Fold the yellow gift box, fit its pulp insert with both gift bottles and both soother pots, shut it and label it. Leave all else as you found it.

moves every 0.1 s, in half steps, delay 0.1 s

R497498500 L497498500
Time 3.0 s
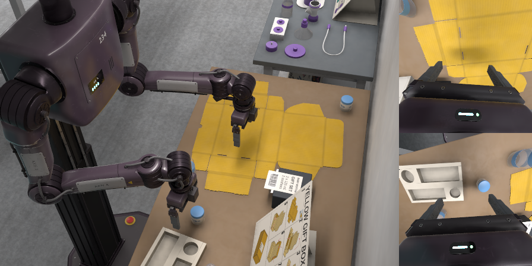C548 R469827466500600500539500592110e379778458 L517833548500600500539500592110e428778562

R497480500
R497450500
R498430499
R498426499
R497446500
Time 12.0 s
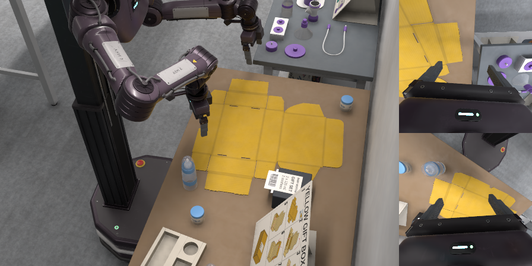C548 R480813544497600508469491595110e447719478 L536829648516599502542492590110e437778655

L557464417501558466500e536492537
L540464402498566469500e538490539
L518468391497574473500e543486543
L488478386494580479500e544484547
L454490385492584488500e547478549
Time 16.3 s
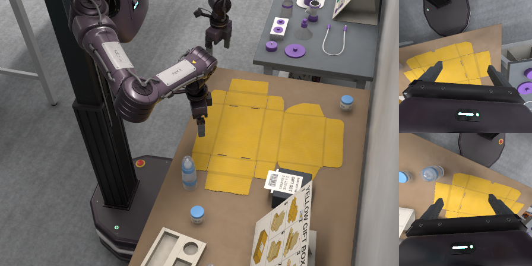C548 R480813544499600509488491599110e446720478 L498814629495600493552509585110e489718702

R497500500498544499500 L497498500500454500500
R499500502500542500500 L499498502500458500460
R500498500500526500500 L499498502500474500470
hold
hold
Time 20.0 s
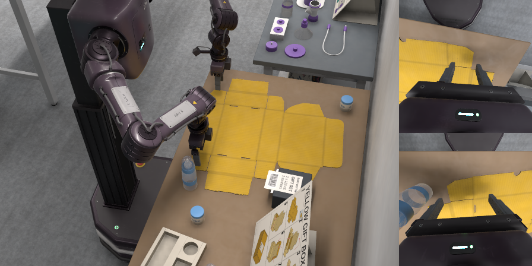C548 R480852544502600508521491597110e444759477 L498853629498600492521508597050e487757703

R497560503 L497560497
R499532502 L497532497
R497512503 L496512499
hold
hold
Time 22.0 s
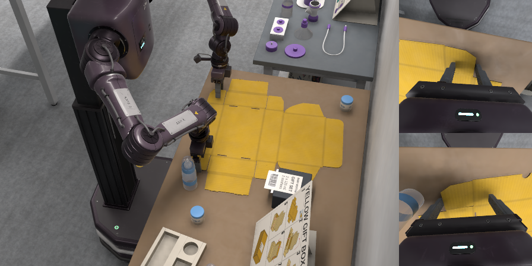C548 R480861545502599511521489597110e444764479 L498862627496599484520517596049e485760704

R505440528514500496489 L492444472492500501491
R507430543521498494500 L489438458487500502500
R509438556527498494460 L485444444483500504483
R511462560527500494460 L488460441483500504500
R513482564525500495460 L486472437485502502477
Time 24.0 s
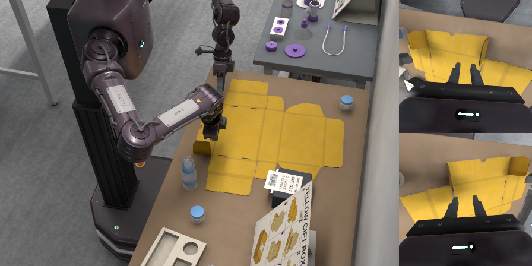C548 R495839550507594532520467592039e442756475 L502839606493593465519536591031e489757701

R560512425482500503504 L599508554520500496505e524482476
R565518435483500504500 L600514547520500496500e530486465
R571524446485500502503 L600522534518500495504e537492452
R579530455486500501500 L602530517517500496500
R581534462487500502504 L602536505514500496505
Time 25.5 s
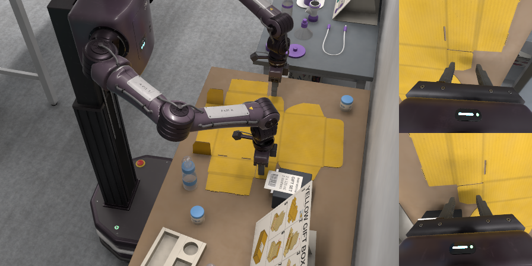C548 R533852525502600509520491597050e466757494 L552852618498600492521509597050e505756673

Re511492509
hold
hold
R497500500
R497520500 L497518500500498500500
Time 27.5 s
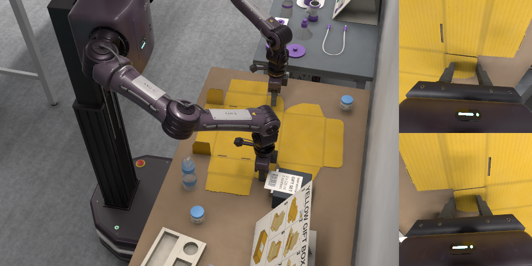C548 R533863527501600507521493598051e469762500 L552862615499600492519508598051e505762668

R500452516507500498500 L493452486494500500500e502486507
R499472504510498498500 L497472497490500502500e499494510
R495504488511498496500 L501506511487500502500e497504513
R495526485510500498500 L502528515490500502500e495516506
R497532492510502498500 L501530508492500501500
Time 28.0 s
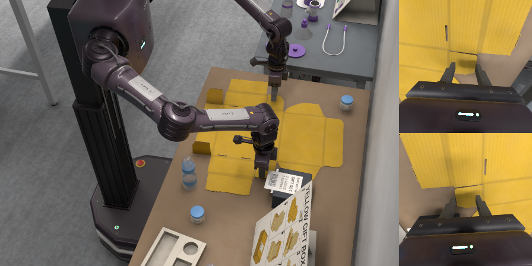C548 R533858526503599513520486597048e467759496 L552858616498599486519514597048e504759673

R499520507507500498503 L497518495494500500500
R500498516 L493498486497500500500
R502468523503500500500 L492468479497500500500
R502444528507500498491 L491446474493500502491
R506436542511500496500 L490438460487502502500
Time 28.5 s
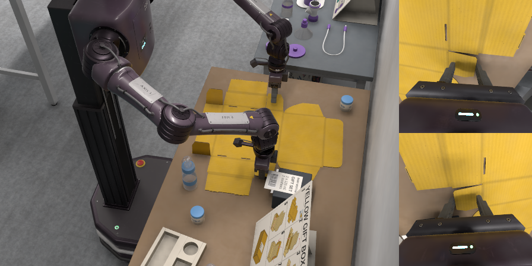C548 R534858527503598517521483596053e466761495 L552858615497598483519517597049e504760674

R508444555517498496480 L486444446485502502483
R511460563517498496500 L485458439483500504500
R513472562515500498482e514496515 L486472437483500504488
R511490566515500498500 L484490436485500502500
R510506565517500496500 L484508436485500502500
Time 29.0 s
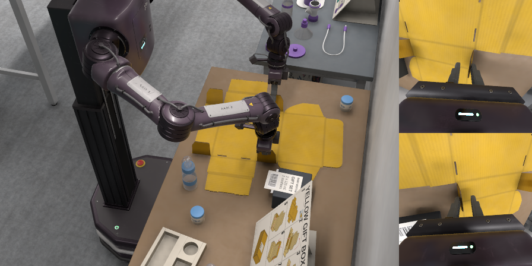C548 R537847542506595530519470593025e466758494 L549846600494595470519531593025e504758674

R508524560517500496500 L485524441485500502500e502520470
R508536552514500496500 L487538448485500502500
R505550539510500498500 L490550460490500502500
R503552530 L492552472494500500500
R500534516 L495532488
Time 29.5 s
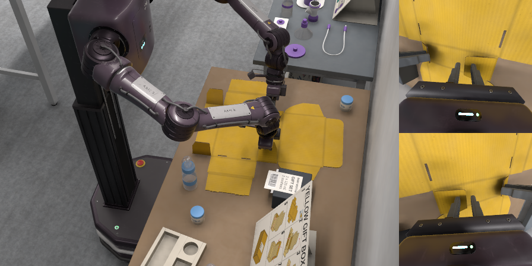C548 R540857556508591541518458589025e469765501 L546856586492591459518542589025e504765667

R497502503 L496502499
R495458493 L498458509
R493422483 L501422517
R490406475e491454465 L500404524
R483410471497500500505 L494410532503500500505
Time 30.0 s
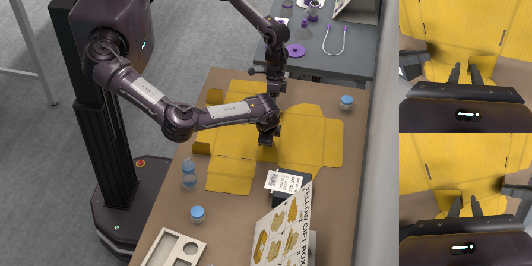C548 R539848555508591541518458589025e468764499 L546848587492591458518542589025e504763669

R462442456490500502500 L481444558511500499500
R438480438483500504511 L467480583518500497511e488474550
R427496428480500504500 L461496593520500496500e482476556
R427500428480500504516 L461500593520500496505
R433510425482500505500 L468510594520500499500
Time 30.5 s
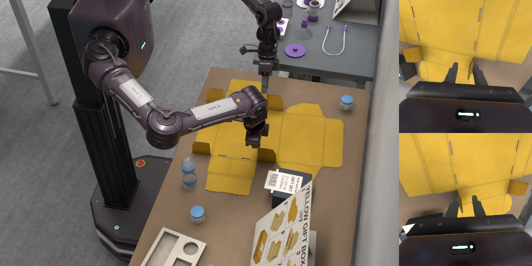C548 R526838540507595529519470593039e459756486 L539838607495595470519530594041e501755684

R442522420482500505505e467488474 L479520596520500499505
R459536416482500505500 L495536594518500497500
R473544415483500504504 L507546589515500498504
R479552415486500504500 L514552584514500496500
R482548423487500502500 L515550577513500498500
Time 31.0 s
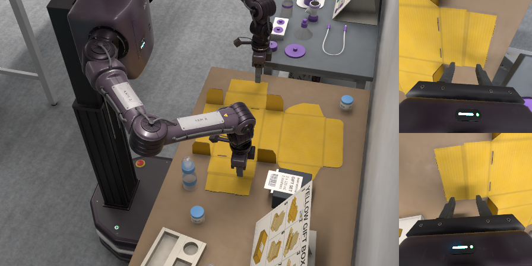C548 R514847517502599513520487597050e449754479 L538847632498599487519514597050e495754695

R490528454492500501500 L508528549508500499500
R495508485 L501508517
hold
L497498500
hold
hold
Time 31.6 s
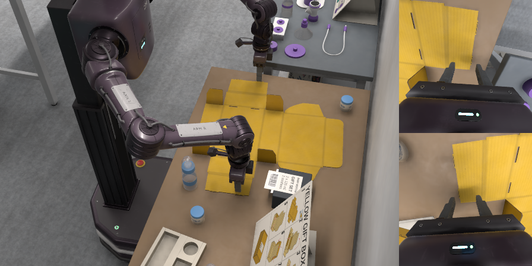C548 R512852508502600509520491598050e447756478 L539852641498600492519509598050e493755697

L497496500
R497496500
L497496500
hold
hold
hold
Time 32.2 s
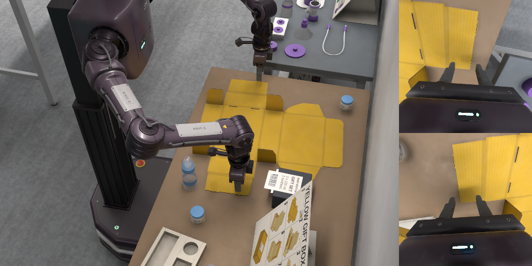C548 R512852508502600508520491598050e446755478 L539852641498600492519509598050e493755697

R499536504 L497538497498502499500
R499570504500498500500 L497572495
R499560504 L495562496e510524477
R500530503 L498530496e510508482
R497512503 L497510500
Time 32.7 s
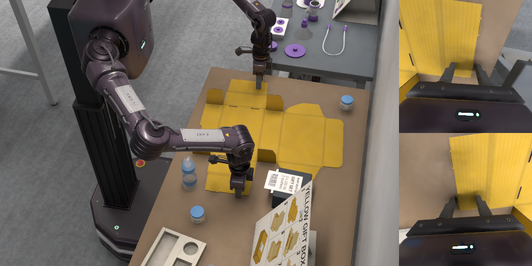C548 R513863509501600509520491598050e449760480 L539863640498600491520509598050e494759694

hold
hold
R496502505 L497502497
R496500507 L495500493
R498500511 L494500489
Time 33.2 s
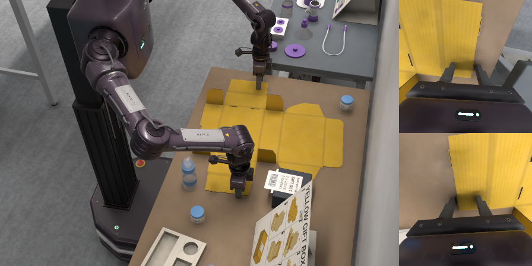C548 R513863509502600508520492598050e449761481 L539863640499600492520508598050e495759693

R498498517 L493498486
R498490514e510494504 L494492489
R499480513 L495480490
R501460517 L495460485
R503446524 L493446478
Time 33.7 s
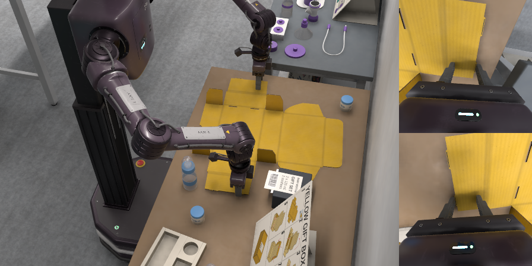C548 R512861511501600507520493598051e450759481 L538861638499600492520508598051e495759693

R505440531 L492440469
R505452528 L494450473
R498496496510500498500 L502494504493502502500
R492540467514500496500 L507540535487500502500
R491556465513500498500 L504558535487500502500
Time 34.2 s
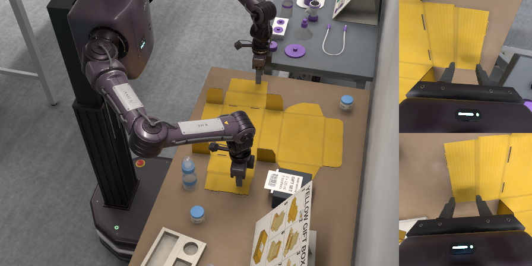C548 R513853512502599511520489597050e449756479 L538853637498599489520511597050e494756695

R495548490510500498500 L499550513490500502500
R499528510 L495528493493500502500
R501502520501500498500 L495502482e508500488
R503468521 L494468479e508486494
R502442528 L492442472e506480500
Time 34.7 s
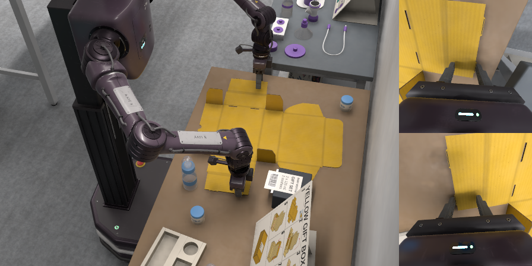C548 R512861511503599516520484597051e447760479 L539861639496599484520517597051e493759696

R502432531 L491432471e506482500
R504434532 L491434468e511478494
R507438538e519478506 L490440462e515482486
R507446546499500502488e525480511 L490446454503500500487
R511458563492500503500e547488528 L485456439510500498500
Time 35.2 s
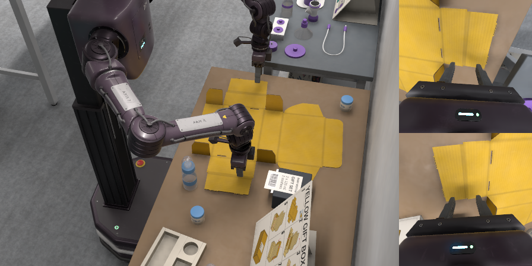C548 R514844520504599516520483597050e448755478 L537844628497598483520517596050e494754696

R514468576485500505472e573482548 L482468423515500498472
R514478578479498506500e582470561 L483478422520500496500e549480410
R510490562478500504500e577462564 L486490440522500496500e543466408
R497514503486500501500e533474529 L497514500514500496500e520472459
R488538447e489498488 L506538553504500498500e495496514
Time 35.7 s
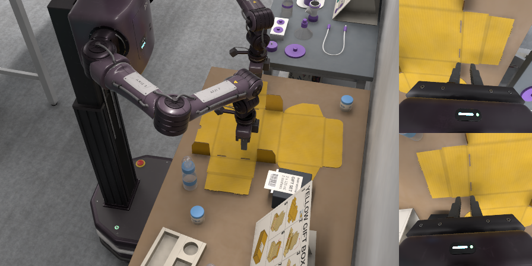C548 R518838538500600501520499598022e465747490 L533838611500600499521501598022e504749678

R483552437500500500500 L508552563
R487556451498500496500 L508556549498500496500
R502550467495500475500 L515552529495500475500
R513542479491500450500 L519542514490500451500
R516528490487500436500 L519526503487500436500e463518561
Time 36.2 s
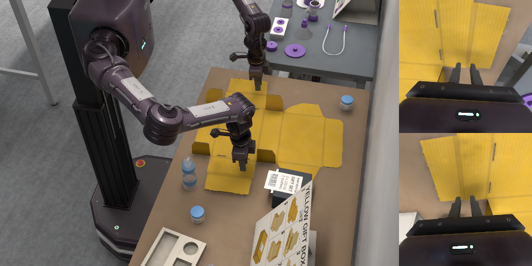C548 R517853525513599497520500598022e458750485 L537853624513599497520500598022e501751685

R515516495487500433478 L518516500486500432478e458524557
R510506495491500455500 L511506499490500454500e470522535
R503500497497500482500
hold
hold
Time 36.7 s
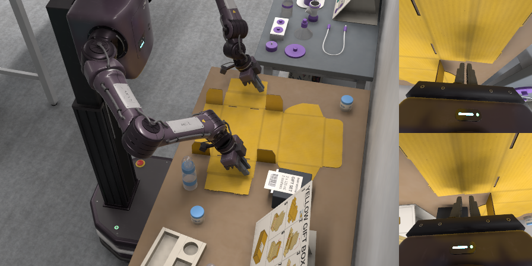C548 R520856523549587490520500598009e446755477 L541856624549587490520500598000e493756697

hold
hold
hold
R499500502 L499500502
R500512500 L499512502
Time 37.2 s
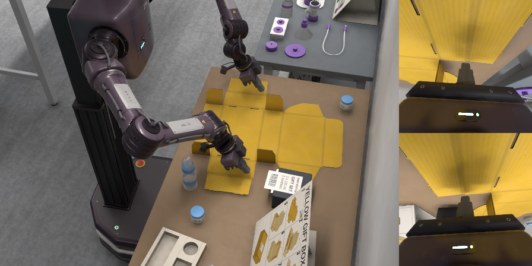C548 R520856523549587490520500598000e446755477 L541856624549586490520500598000e493756697

R500524500 L499524502
R497520500 L499520502
hold
hold
hold
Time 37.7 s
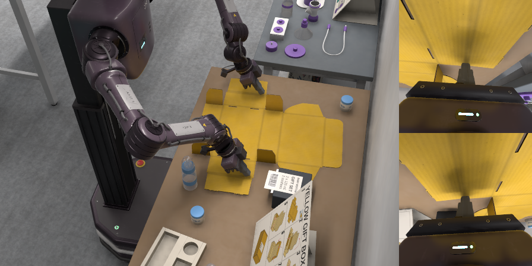C548 R520860523549587490519500598000e446756478 L541860624549587490520500598000e493758696

R483482477509500524531 L495482524502502525532
R469468454517500550540 L492468552502502552540
R463474439525498559540 L493474568499502565540
R463496439531496556540 L492496570493504566540e513482488
R474520456528498538540 L493520550492502546532
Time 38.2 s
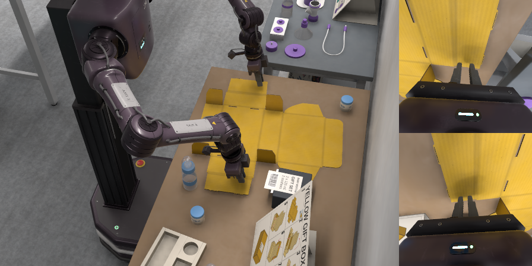C548 R514856513517598504519492598018e445752476 L539856635514598488521508597025e492753698

R487536481520500520500 L496536523490500523500
R491534495509500508500 L493534508494500510500
R496518502 L496518502
R498504506 L495506496
R499500507 L495500493
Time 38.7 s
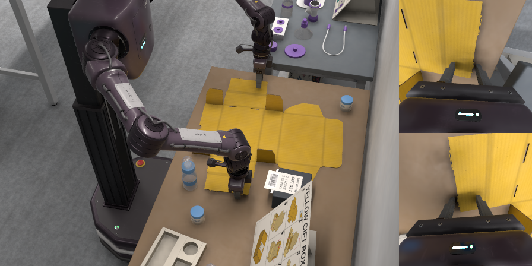C548 R512863509504599517520483596051e448755478 L539862640497598483520517597050e494755695

R501500511 L495500488
R502498513 L496498486
R502492510 L496492489
R502484510 L496484489
R501466517 L496466483
